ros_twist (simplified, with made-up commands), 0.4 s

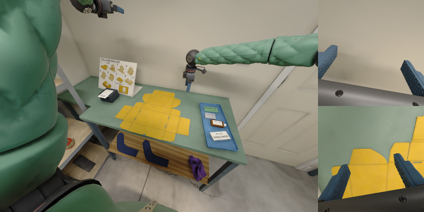R 853 26 1024, -1 0 -100, -98 -21 1, 76. L 859 527 1443, 98 0 -18, 0 -100 0, 110. Base. Head 17 41. Camera 145 26 1444, 71 22 -67, 29 -96 0

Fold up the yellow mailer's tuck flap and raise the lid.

right_twist: {linear: {x: 0.043, y: -0.018, z: -0.105}, angular: {x: 0.00, y: -0.01, z: -0.44}}
right_gripper: {position: 0.076}
left_twist: {linear: {x: 0.000, y: 0.000, z: 0.000}, angular: {x: 0.00, y: 0.00, z: 0.00}}
left_gripper: {position: 0.110}
cmd_vel: {linear: {x: 0.000, y: 0.000}, angular: {z: 0.000}}
head: {pan: 0.00, tilt: 0.00}
